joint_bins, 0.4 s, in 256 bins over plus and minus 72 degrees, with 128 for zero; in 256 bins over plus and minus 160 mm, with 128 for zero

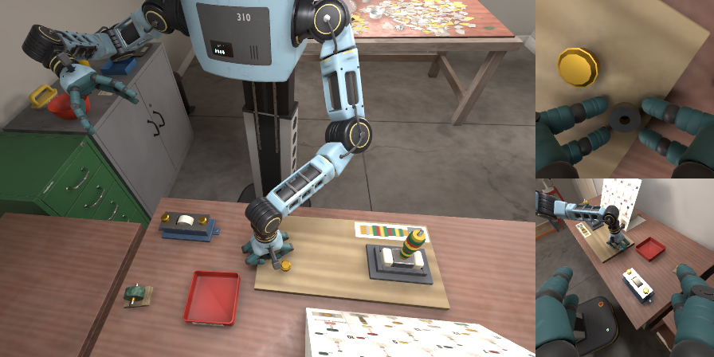R joints -15 61 30 126 -65 77 -129, 388 -237 383, 24 80 -55, 92 -37 -12, 112, tips 19 -66 131, 19 66 131, -19 66 131, -19 -66 131. L joints 28 26 -45 77 -142 83 -20, 472 191 10, 0 0 -100, 62 -79 0, 30, tips 19 23 109, 19 -23 109, -19 -23 109, -19 23 109. Torso joints 818. Base. Camera 784 346 775, -59 -26 -76, -34 94 -6

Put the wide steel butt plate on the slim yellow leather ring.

128 128 128 128 128 128 128 255 128 128 128 128 128 128 128 128 128 128 128 128 128 128 128 128 128 128 128 45 128 124 129 128 133 128 128 132 128 128 124 129 128 128 128 128
